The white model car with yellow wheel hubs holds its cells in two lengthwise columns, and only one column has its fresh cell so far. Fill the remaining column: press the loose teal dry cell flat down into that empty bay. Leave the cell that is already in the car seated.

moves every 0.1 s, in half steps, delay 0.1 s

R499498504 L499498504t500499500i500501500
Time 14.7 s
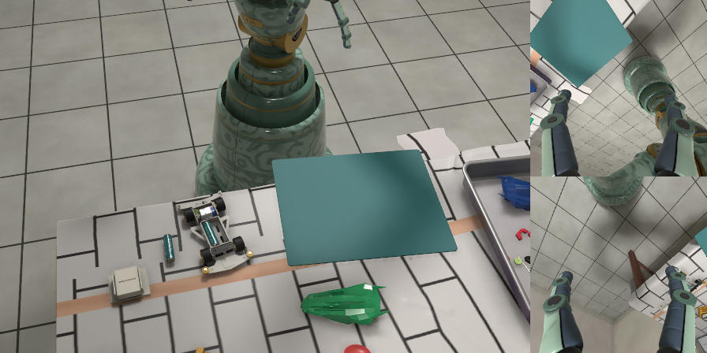C551 R462636459500600500581500441083t500451596i500549597e426605510 L524628418500600500419500559083t500550596i500451597e571615448

L494502499498498500500t500490500i500512500
L487510495494494499500t500488500e489506488
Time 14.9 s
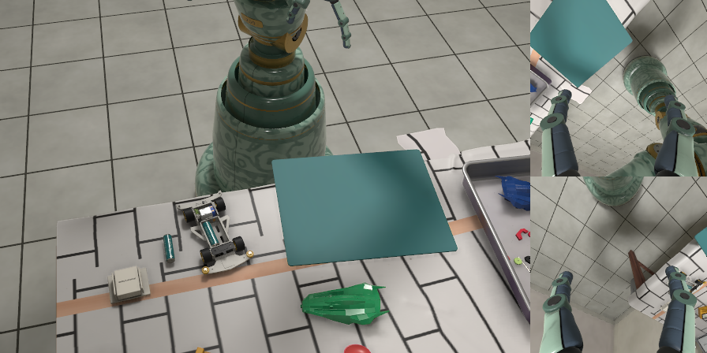C551 R462636460500600500581500441083t500451596i500549597e426605510 L523629418500600499418501558075t500544597i500457597e571615448

R500500502 L474524483489488498500t500489500i500511500e483512481
L459538472483482498500t500492499i500510499e474510477
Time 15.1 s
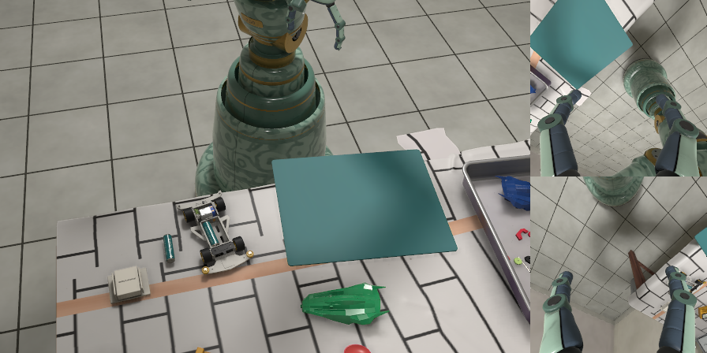C551 R463636459500600500581500441083t500451596i500549597e426605510 L519632415501600494415504553063t500537597i500463597e569616446

L445548465479478497500t500494500i500511500
L440554462477476497500t500495500i500511500
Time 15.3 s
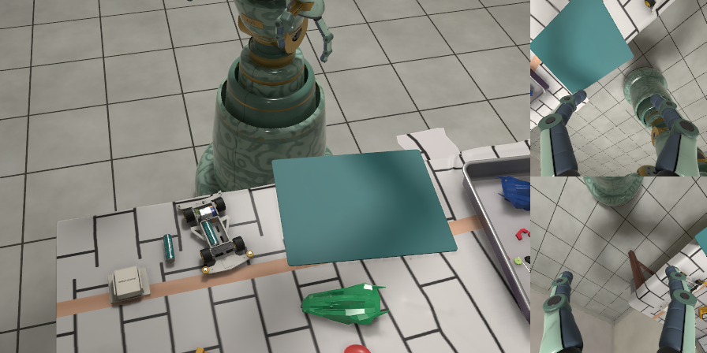C551 R462636459500600500581500441083t500451596i500549597e426605510 L513638411503599486411509545052t500533596i500470597e566616444

L440556460475474499500t500495500i500505500
L439556458474474502500t500494500i500505500
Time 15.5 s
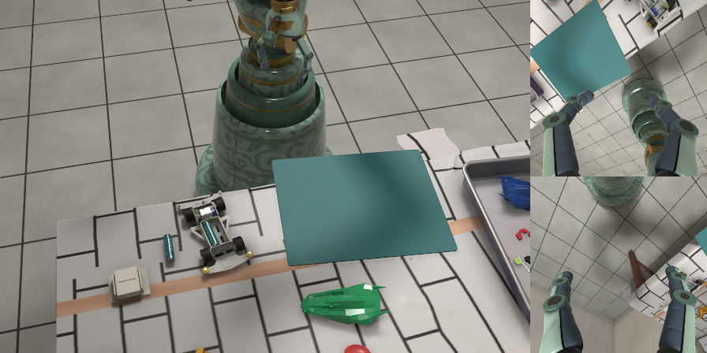C551 R462636459500600500581500441083t500451596i500549597e426605510 L507644406505597478407513535045t500530596i500474597e562616442

L437556459474474504500t500493500
L437556459474474504500t500498500i500510499
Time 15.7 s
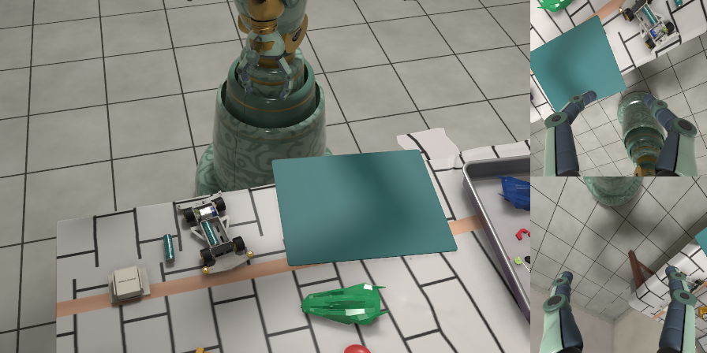C551 R463636459500600500581500441083t500451596i500549597e427605510 L500651401506595469404515524039t500526597i500476597e557616439

L437556459474476504500t500482495i500530488
L440556460474476504500t500491498i500512497e430504481
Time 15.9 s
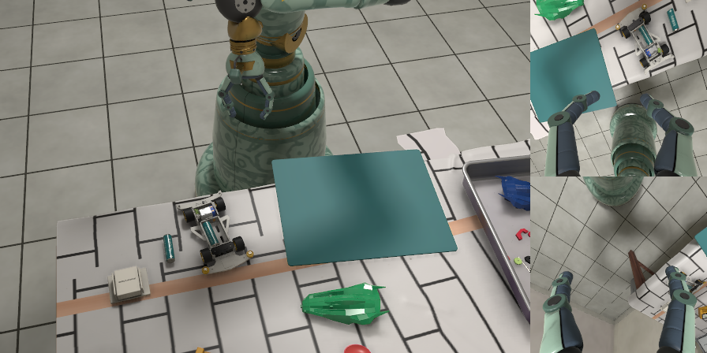C551 R462636459500600500581500441083t500451596i500549597e427605510 L493657396509592461402515514015t500518595i500492593e550617437

L440556460475476506500t500501501i500492502e430516481
L439556458473476508500t500508502e427534477
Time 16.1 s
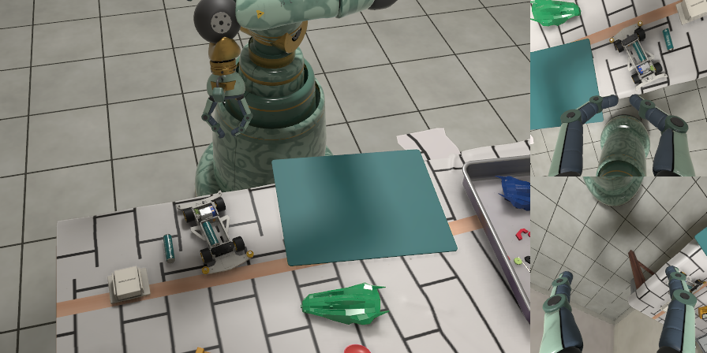C551 R462636459500600500581500441083t500450596i500549597e427605510 L486663391511588453401514504022t500520596i500486595e542618435

L447548465477480507500e436538482
L458534477483488506500e454556480
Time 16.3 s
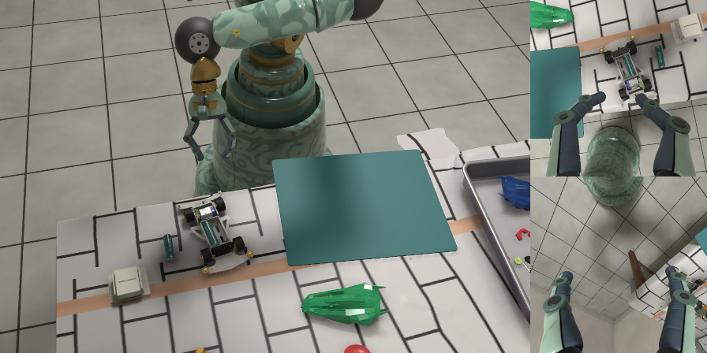C551 R462636459500600500581500441083t500451596i500549597e427605510 L482668387512585448401512497032t500523596i500480597e536622433

L467524483487492505500e474584477
Re500502498 L476524483487490505500e475590481
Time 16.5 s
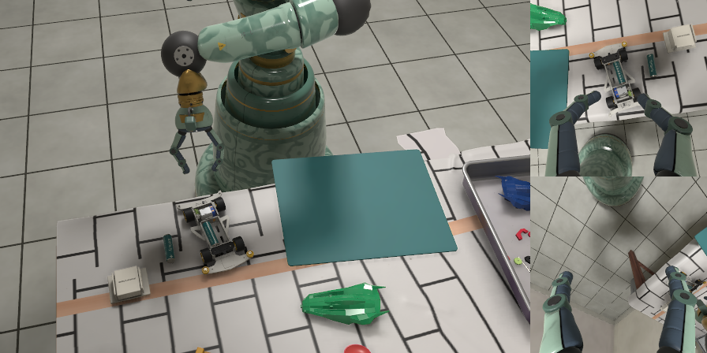C551 R462636459500600500581500441083t500450596i500549597e427604510 L478670385511582444401510494034t500523596i500478597e533631430

L475526481487488505500e465584489
L461534474481486506500e449588499
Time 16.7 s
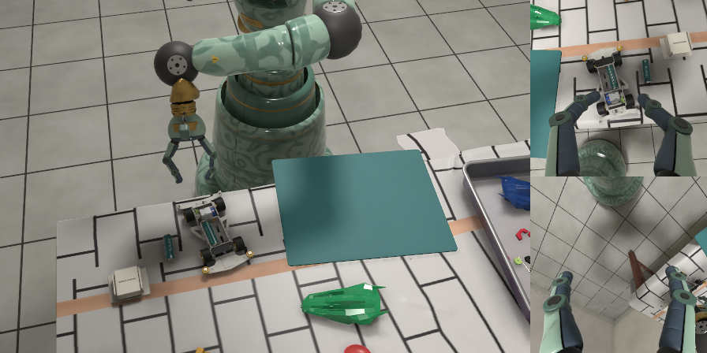C551 R463636459500600500581500441083t500451596i500549597e427604510 L475673383513580441401507488034t500523596i500478597e530640429

L454542469479486509500e436588508
L466534477483488508500e449564511
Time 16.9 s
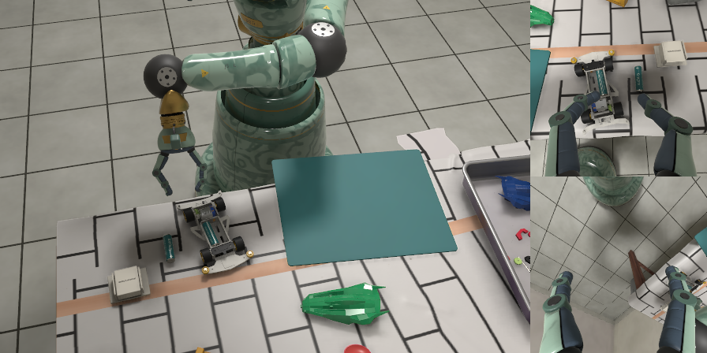C551 R462636459500600500581500441083t500450596i500549597e427604510 L469679378514575435402502481034t500523596i500478597e523649430

L479520488489492505500e463536510
L491506496e479516507
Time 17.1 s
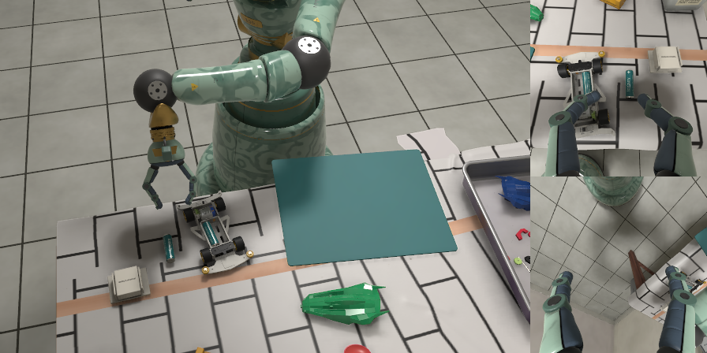C551 R462636459500600500581500441083t500451596i500549597e427604510 L467681377515573433402500479034t500523596i500478597e520653431

L498500500
hold
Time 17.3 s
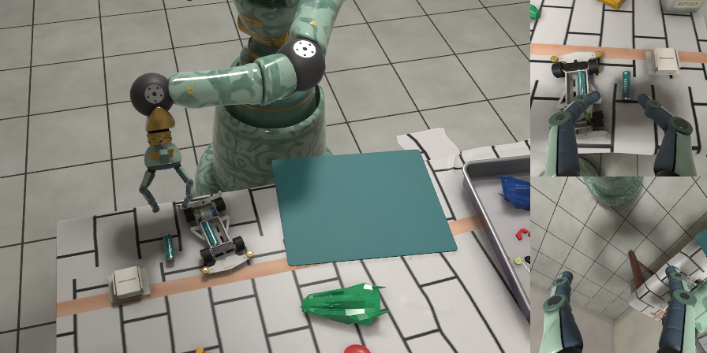C551 R462636459500600500581500441083t500451596i500549597e427604510 L467681377514573433402500479034t500523596i500478597e519654431

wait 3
L501496504
L501494506
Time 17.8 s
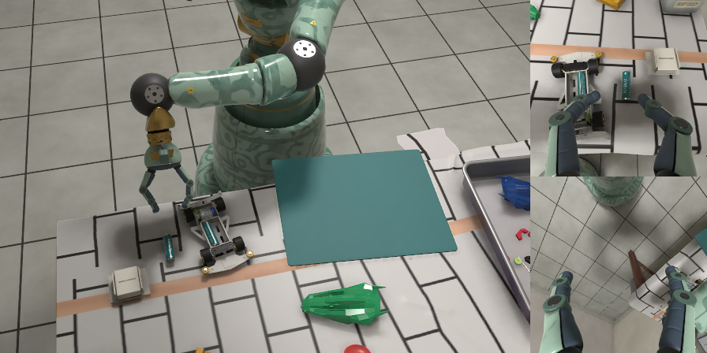C551 R462636459500600500581500441083t500451596i500549597e427604510 L467681377514573433402500479034t500523596i500478597e519654431

hold
hold
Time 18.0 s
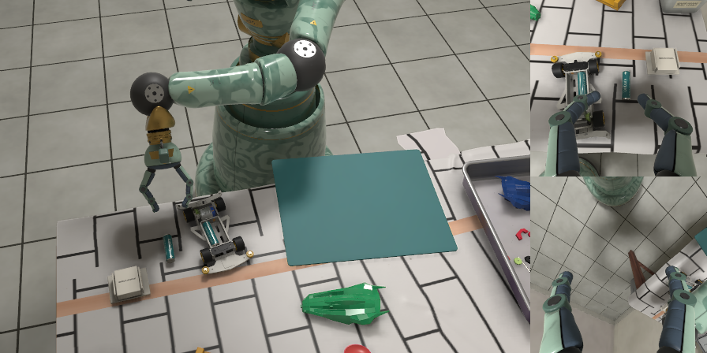C551 R462636459500600500581500441083t500450596i500549597e427604510 L467681377514573433402500479034t500523596i500478597e520654431

hold
L499506494t500495501i500504500
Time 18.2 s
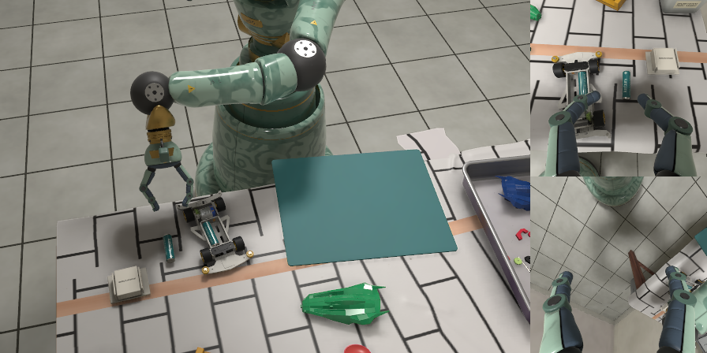C551 R462636459500600500581500441083t500451596i500549597e427604510 L467681377514573433402500479034t500523596i500478597e520654431

L498516484498498500500e479516507
L495534470496496499500t500496499i500507498e464526514
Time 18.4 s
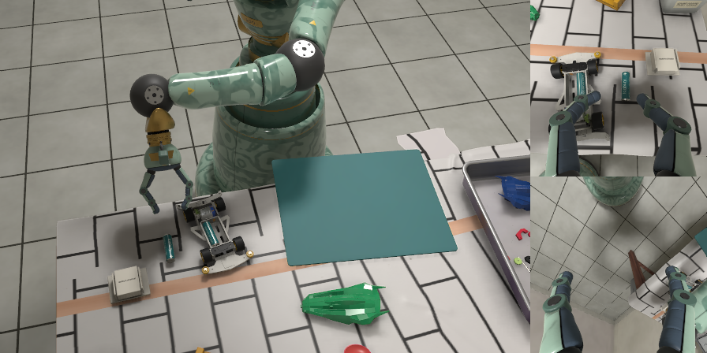C551 R462636459500600500581500441083t500450596i500549597e427604510 L467683374515572432402500478027t500519597i500481597e518655432

L491550461496496499500t500483493i500526489
L493554469496498499500t500499500i500501500
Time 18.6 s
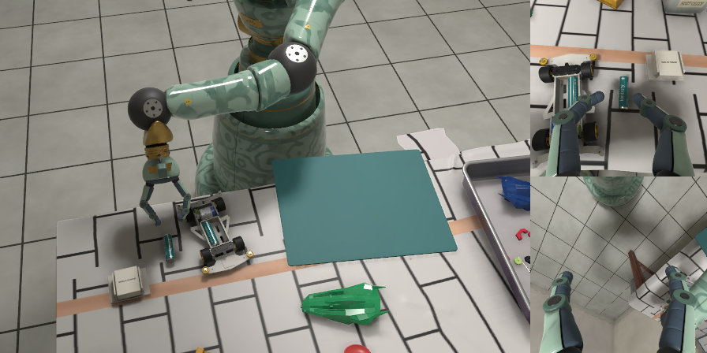C551 R462636459500600500581500441083t500451596i500549597e427604510 L466688371516571432403500477016t500515595i500488595e513658433

L498550484t500503501i500494502
L501538496t500508503
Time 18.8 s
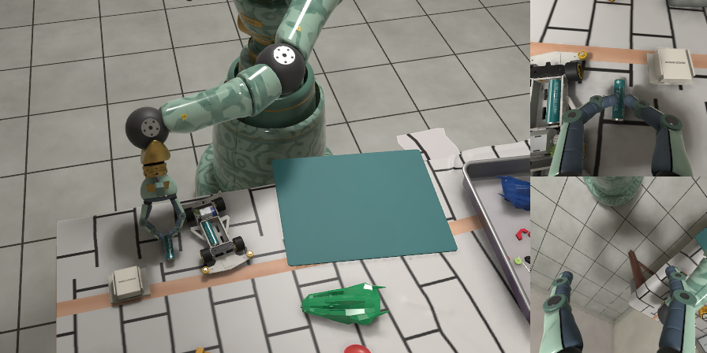C551 R462636459500600500581500441083t500451596i500549597e427604510 L466694368517570431403500477015t500515595i500489595e510660435

L500524502
hold
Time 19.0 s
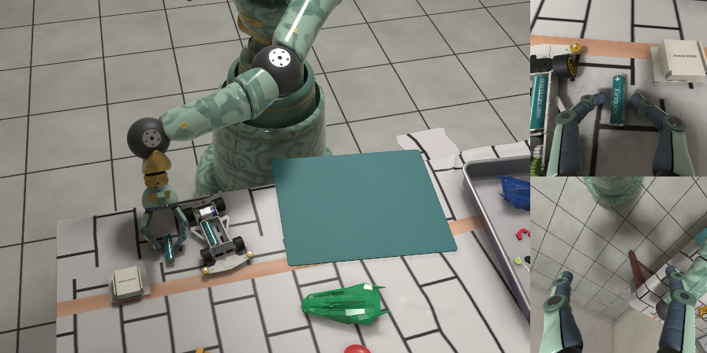C551 R462636459500600500581500441083t500450596i500549597e427604510 L466697368517570431403500477024t500518596i500483597e509661436

hold
L501498504
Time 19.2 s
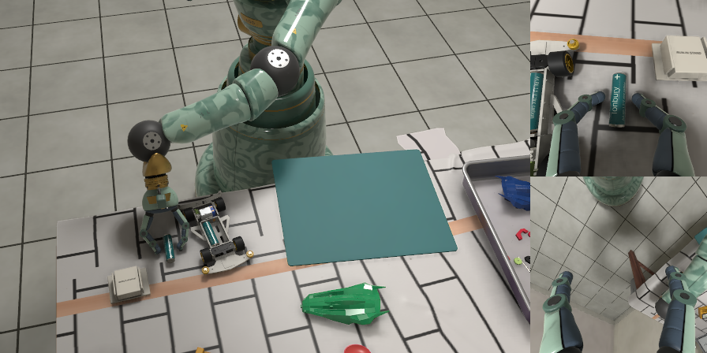C551 R462636459500600500581500441083t500450596i500549597e427604510 L466697368517570431403500477025t500518597i500482597e509661436

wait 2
Lt500495500i500505500
hold
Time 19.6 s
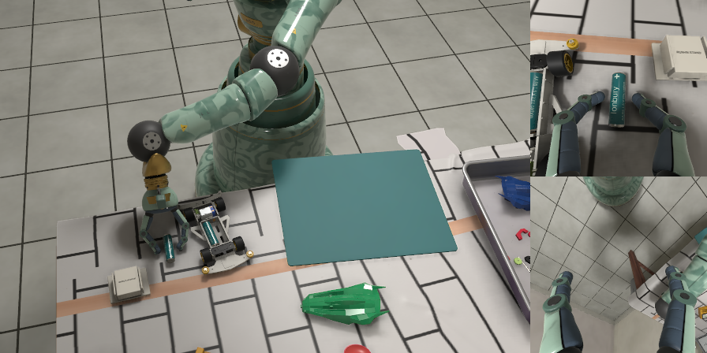C551 R462636459500600500581500441083t500450596i500549597e427604510 L466697368517570431403500477021t500516597i500484597e509661436

Lt500495500i500505500
L503498505t500495500i500505500
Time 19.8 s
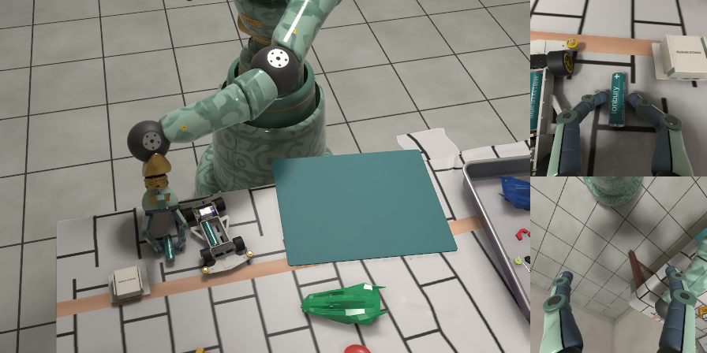C551 R462636459500600500581500441083t500451596i500549597e427604510 L466697368517570431403500477015t500513597i500487597e509661436

Lt500495500i500505500
Lt500495500i500505500
